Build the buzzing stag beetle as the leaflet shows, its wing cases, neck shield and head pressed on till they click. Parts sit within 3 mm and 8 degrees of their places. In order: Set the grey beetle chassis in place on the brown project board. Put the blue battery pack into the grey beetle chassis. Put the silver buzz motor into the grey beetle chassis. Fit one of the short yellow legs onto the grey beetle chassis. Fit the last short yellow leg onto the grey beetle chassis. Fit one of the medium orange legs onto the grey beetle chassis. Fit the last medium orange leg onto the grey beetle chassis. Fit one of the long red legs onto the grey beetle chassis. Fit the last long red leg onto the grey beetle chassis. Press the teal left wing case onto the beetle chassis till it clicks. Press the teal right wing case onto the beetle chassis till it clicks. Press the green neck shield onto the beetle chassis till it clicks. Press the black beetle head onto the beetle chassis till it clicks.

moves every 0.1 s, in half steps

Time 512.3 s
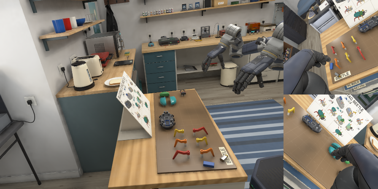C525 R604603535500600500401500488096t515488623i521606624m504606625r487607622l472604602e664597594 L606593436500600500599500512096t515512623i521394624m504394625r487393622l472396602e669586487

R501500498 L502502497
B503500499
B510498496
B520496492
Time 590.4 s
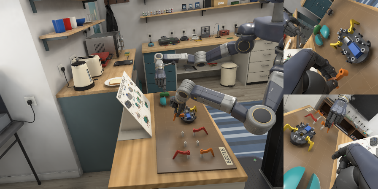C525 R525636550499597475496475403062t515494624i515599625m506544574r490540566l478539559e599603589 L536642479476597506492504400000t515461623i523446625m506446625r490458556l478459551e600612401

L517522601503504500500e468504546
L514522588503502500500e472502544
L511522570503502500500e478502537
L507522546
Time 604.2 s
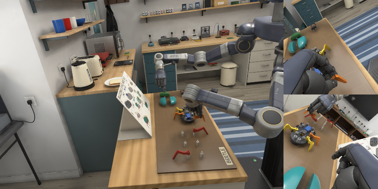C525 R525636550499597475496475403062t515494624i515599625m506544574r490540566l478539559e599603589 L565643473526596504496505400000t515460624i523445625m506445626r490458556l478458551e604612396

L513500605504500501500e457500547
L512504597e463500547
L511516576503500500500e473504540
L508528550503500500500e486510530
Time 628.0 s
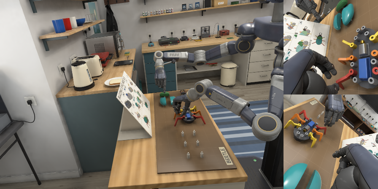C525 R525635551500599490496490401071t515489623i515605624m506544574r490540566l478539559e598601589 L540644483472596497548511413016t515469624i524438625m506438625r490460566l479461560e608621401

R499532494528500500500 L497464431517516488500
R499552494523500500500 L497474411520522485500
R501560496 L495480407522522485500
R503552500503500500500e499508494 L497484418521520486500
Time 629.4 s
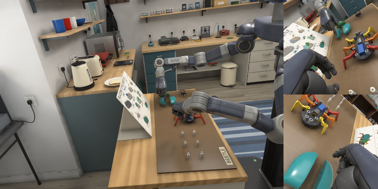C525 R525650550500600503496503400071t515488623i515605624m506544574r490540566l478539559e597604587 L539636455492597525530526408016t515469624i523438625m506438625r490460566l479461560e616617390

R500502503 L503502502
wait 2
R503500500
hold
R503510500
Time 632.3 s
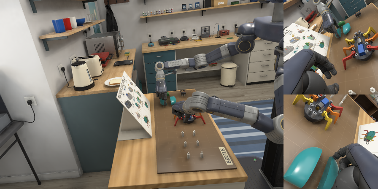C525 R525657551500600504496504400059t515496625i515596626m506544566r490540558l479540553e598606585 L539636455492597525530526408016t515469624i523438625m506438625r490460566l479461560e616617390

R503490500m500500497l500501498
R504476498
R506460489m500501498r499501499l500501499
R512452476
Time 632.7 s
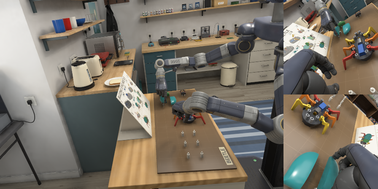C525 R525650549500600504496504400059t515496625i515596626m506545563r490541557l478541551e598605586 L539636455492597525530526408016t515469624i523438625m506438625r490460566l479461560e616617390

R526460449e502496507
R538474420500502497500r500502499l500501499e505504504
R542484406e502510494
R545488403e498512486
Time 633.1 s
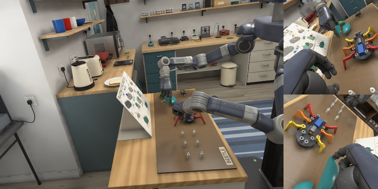C525 R533644532501600504495504400059t515496625i515596626m506545563r490543556l478542550e599607587 L539636455492597525530526408016t515469624i523438625m506438625r490460566l479461560e616617390

R546490401e495510483
R546490401498502499500e491508480
R545488403e486504473
R545490403498502499500e484500472
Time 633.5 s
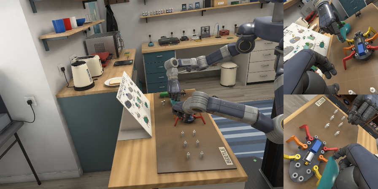C525 R543642509501600504494504400059t515496625i515596626m506545563r490543556l478542550e598609582 L539636455492597525530526408016t515469624i523438625m506438625r490460566l479461560e616617390

R542494406
R542498413
R534512432
R522526453
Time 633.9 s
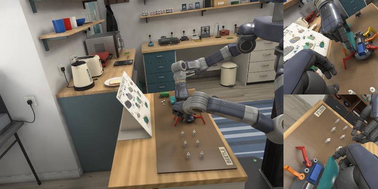C525 R550643492502600503494504400059t515496625i515596626m506545563r490543556l478542550e595611575 L539636455492597525530526408016t515469624i523438625m506438625r490460566l479461560e616617390

R512530479498502499500
R504526495
R502514504
hold
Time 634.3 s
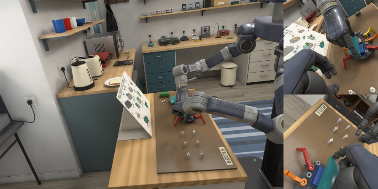C525 R551647490503600503493503400059t515496625i515596626m506545563r490543556l478542550e596613574 L539636455492597525530526408016t515469624i523438625m506438625r490460566l479461560e616617390

hold
hold
R502504501500500503500
R502508501501500506500
R500512503
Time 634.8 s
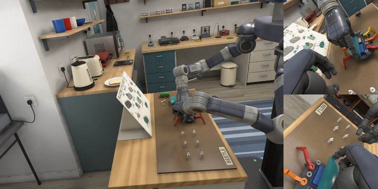C525 R551648490500600503493503400059t515496625i515596626m506545563r490543556l478542550e596614574 L539636455492597525530526408016t515469624i523438625m506438625r490460566l479461560e616617390

R500510503
R502506501
hold
hold
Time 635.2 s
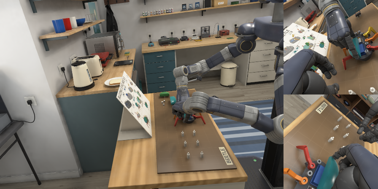C525 R551649490500600503493503400059t515496625i515596626m506545563r490543556l478542550e596614574 L539636455492597525530526408016t515469624i523438625m506438625r490460566l479461560e616617390

hold
R504506501
R504512501
R503516502
R503522502
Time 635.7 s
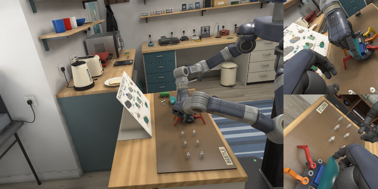C525 R551650490500600503493503400060t515496625i515596626m506545563r490543556l478542550e597615574 L539636455492597525530526408016t515469624i523438625m506438625r490460566l479461560e616617390

R503528502e502500501
R502532501500498500500
R500532503
hold
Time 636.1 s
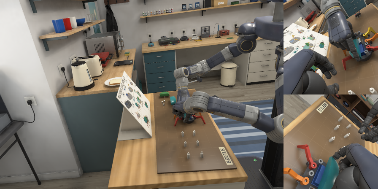C525 R551651490499600502493502400060t515495624i514595626m506545563r490543556l478542550e597615574 L539635455492597525530526408016t515469624i523438625m506438625r490460566l479461560e616617391

hold
R502514504t500518502i501483501
R502500504t499500500i499500500
R502500504t500498500i500501500
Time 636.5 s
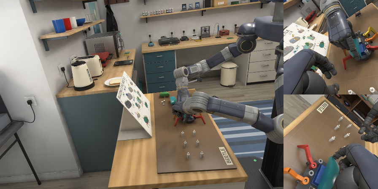C525 R551650490500600503494503400061t515495624i514597625m506545563r490543556l478542550e597615574 L539636455492597525530526408016t515469624i523438625m506438625r490460566l479461560e616617391

R503500502t500497500i500502501
Rt500497499i500502500
R504496501t500496499i500505499m500499503r500499502l500499501
R502482501i501505499m500499507r500500504l501498505
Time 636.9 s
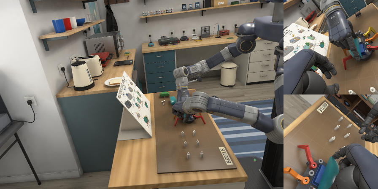C525 R551650491500600503494503400068t515490624i514601625m506545564r490543556l478541551e597615574 L539636455492597525530526408016t515469624i523438625m506438625r490460566l479461560e616617390

R502464501i501504499m500498507r500499504l500499504
R501448506m500500506r500497504l501498504
R499442514m500500505r500498504l501499504 L502502501
R491454547r500499505l501499504e494470526
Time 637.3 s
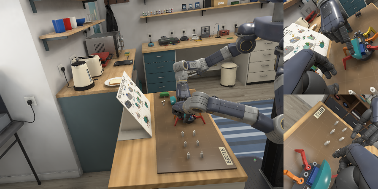C525 R551639492499600503494503400071t515489623i515605624m506543572r490540562l479539556e595611575 L539636455492597525530526408016t515469624i523438625m506438625r490460566l479461560e616617391

R482474583e509478543
R477490602500498500500e519490546
R478502608r500500501l500500501e522494543
R477510609501498498500e522492540
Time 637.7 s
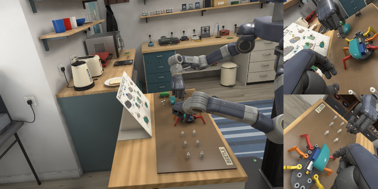C525 R546636512499600503495503400071t515488623i515605624m506543574r490540565l479539559e599609585 L539636455492597525530526408016t515469624i523438625m506438625r490460566l479461560e616617391

R475510608
R476508607
R476510607
R478518601501498498500
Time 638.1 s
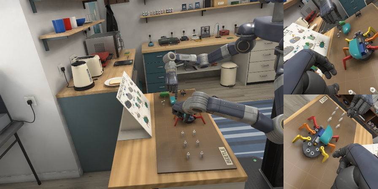C525 R540638536500600503495503400071t515488623i515605624m506543574r490540566l479539560e604608592 L539636455492597525530526408016t515469624i523438625m506438625r490460566l479461560e616617390

R480528589e505484517
R485542560502498501500
R492550532
R498544512
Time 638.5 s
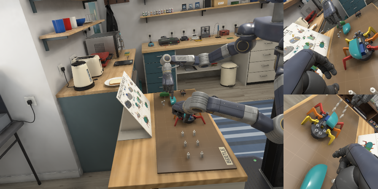C525 R537646550500600503497503400071t515488623i515605624m506543574r490540566l479539560e607609594 L539636455492597525530526408016t515469624i523438625m506438625r490460566l479461560e616617390

R503530502
R504516498
hold
hold
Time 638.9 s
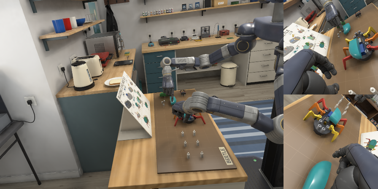C525 R537650550500600503497503400071t515488623i515605624m506543574r490540566l479539560e607610594 L539636455492597525530526408016t515469624i523438625m506438625r490460566l479461560e616617390

R500516500
R500532500
R503534500
R503528500
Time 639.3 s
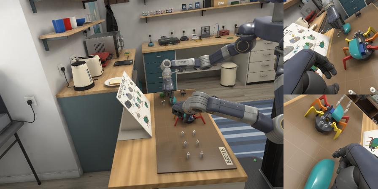C525 R537655550500600503497503400071t515488623i515605624m506543574r490540566l479539560e608612593 L539636455492597525530526408016t515469624i523438625m506438625r490460566l479461560e616617390

R503516500
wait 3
Rt500504501i500495501
hold
Rt500505501i500494501
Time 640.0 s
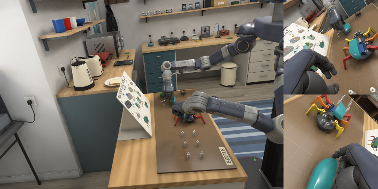C525 R537657550500600503497503400065t515492624i515600625m506543574r490540566l479539560e608613592 L539636455492597525530526408016t515469624i523438625m506438625r490460566l479461560e616617390

Rt500506500i500494500
Ri500494500
Rt500507502i500493502
Rt500520503i500481503m500500497r500500498l500501498
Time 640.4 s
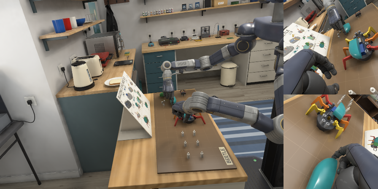C525 R537657550500600503497503400062t515494624i515598625m506543574r490540566l479539560e608613592 L539636455492597525530526408016t515469624i523438625m506438625r490460566l479461560e616617390

Rt501533502i501468501r500500497l501500497
Rt501535501i502466500m500500497r500500497l501501497
R502502501m500500497r500500497l501501497
Rm500500497r500500497
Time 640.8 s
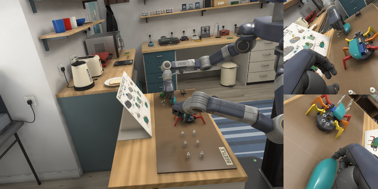C525 R537657550500600503497503400059t515496625i515596626m506544570r490540562l479540556e608613592 L539636455492597525530526408016t515469624i523438625m506438625r490460566l479461560e616617390

Rm500500497r500500497l500500498
Rm500500497r500500497l500500498
hold
Rm500500497r500501497l500501498
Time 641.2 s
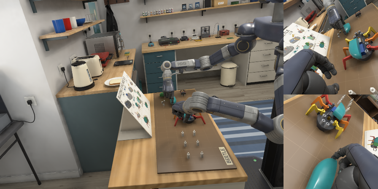C525 R537657550500600503497503400059t515496625i515596626m506544566r490540559l479540553e608613592 L539636455492597525530526408016t515469624i523438625m506438625r490460566l479461560e616617390

R502504501
hold
Rm500501498r500501499l500501499
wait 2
R502492501r499501499
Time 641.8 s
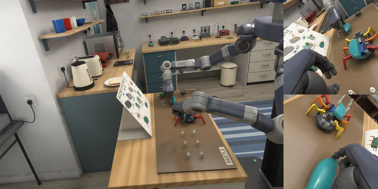C525 R537657550500600503497503400060t515496625i515596626m506545563r490542556l478542551e608613592 L539636455492597525530526408016t515469624i523438625m506438625r490460566l479461560e616617390

R503478500
R505460491e493476509
R512450479
R526454452
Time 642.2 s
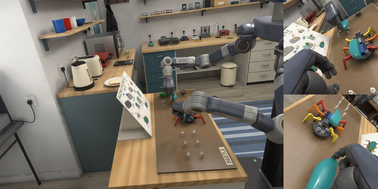C525 R538648547500600504497503400060t515496625i515596626m506545563r490543556l478542551e607610594 L539636455492597525530526408016t515469624i523438625m506438625r490460566l479461560e616617391

R537462425
R543470411
R545476408e490502490
R548478408e486498489
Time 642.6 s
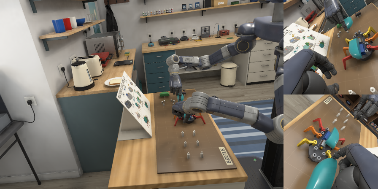C525 R548641527500600504497504400060t515496625i515596626m506545563r490543556l478542551e607612592 L539636455492597525530526408016t515469624i523438625m506438625r490460566l479461560e616617391

R545476408499500502500e481496482
R545476408e476496473
R545478408499500502500e473492470
R547480407e468488467
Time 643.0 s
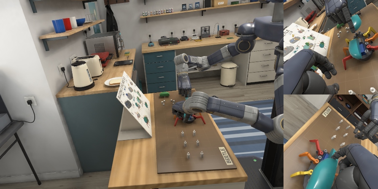C525 R557636507499600504497503400060t515496625i515596626m506545563r490543556l478542551e603612587 L539636455492597525530526408016t515469624i523438625m506438625r490460566l479461560e616617391

R540486409
R521512419
R500540436499500502500
R483552466
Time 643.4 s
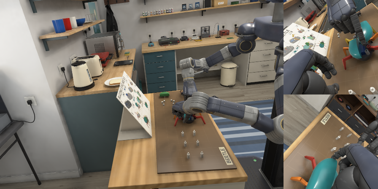C525 R560640490498600504497504400060t515496625i515596626m506545563r490543556l478542551e597612578 L539636455492597525530526408016t515469624i523438625m506438625r490460566l479461560e616617391

R476552491
R480540502
R488526503
R495512503
